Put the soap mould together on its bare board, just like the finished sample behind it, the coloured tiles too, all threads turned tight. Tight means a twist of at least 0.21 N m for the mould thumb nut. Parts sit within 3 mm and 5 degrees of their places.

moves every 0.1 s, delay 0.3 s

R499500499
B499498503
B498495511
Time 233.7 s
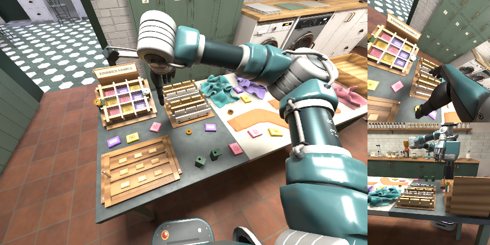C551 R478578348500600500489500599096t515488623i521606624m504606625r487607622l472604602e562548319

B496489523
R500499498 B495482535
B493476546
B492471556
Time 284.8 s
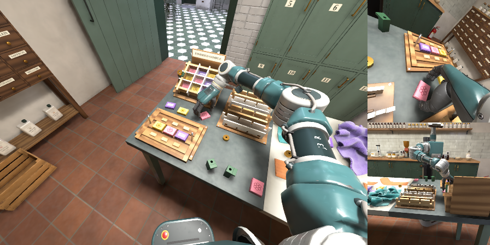C551 R523634375498600499411497455064t515507624i524586625m506586625r490540566l479539559e572570315

hold
R499500498
hold
hold
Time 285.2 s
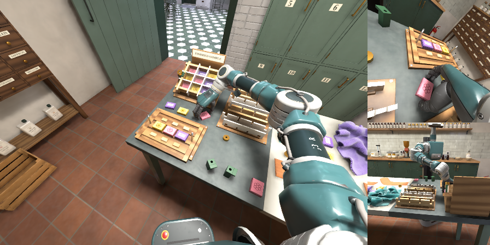C551 R523638375498600499411498455064t515507624i524586625m506586625r490540566l479539559e571572315

hold
R499500499t500505500i500494500m500495500
hold
R499500499t500505500i500494500m500495500
Rt500505500i500496500m500496500
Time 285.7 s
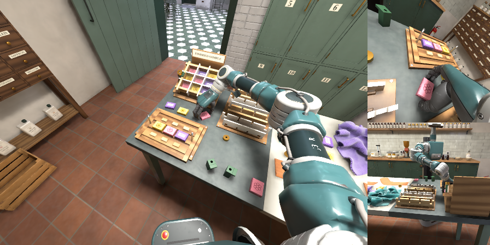C551 R523638375498600499411498455062t515508624i524585625m506585625r490540566l479539559e571572315

Rt500505500m500497500
Rt500501500i500500501m500499500
Rt500508499i500497500m500497499r500500499
Rt501515498i499493499m500494498r500500497l500500497
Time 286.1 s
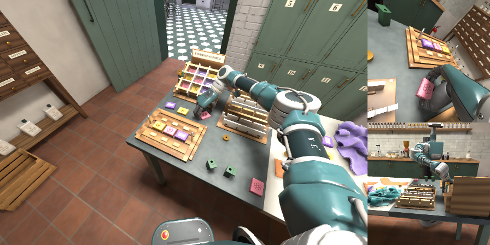C551 R523638375498600499411498455052t515512624i524579625m506579625r490540566l479539559e571572315

Rt501521497i499490498m500491498l501500497
Rl502498499
Rl502498500
hold
Rl501498501
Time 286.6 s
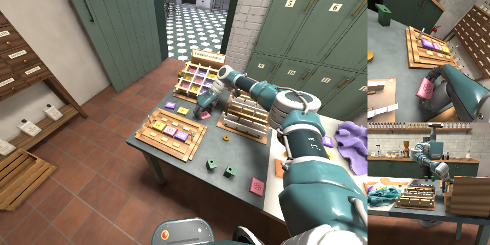C551 R523638375498600499411498455049t515514624i523578625m506578625r490540563l479539557e571572315

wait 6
R497490498500501500500
R493481497500503500500
R484476495501508500500e511487497
R476479493501513500500e512487497
R468482492500516500500
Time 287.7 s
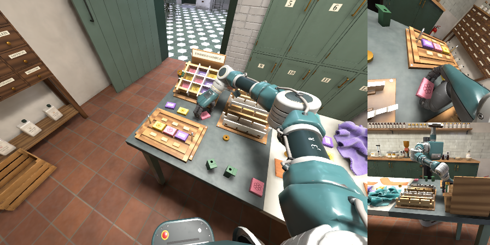C551 R522635374498600499410498456049t515514624i523578625m506578625r491540563l480536558e572571315

R464485491500518500500
R461488491500519500500
R462491490500519500500
R462494491500519500500e499490501
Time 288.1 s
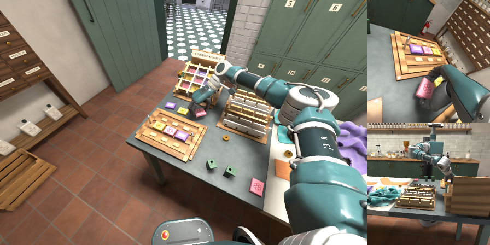C551 R513628372498600499404498472049t515514624i523578625m506578625r491540563l480536558e577566313

R462496491501519500500e496488503
R461497491501520500500e492487505
R462498490500520500500e491487505
R462498490500519501500
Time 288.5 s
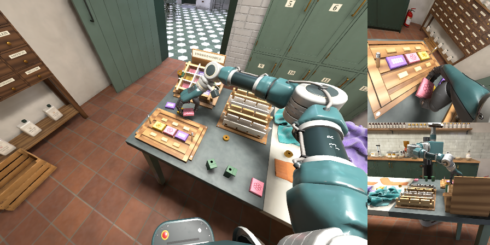C551 R497626369498600500400498499049t515514624i523578625m506578625r491540563l480536558e577562313

R463499491501519500500
R467499492501517500500e479477508
R472502493501514500500
R481507495500510500500
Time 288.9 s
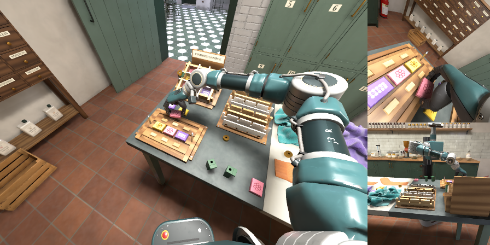C551 R482625365497600500403497525049t515514624i523578625m506578625r491540563l480536558e572556316

R487510497500507500500
R494508498500504500500
R497504498
hold
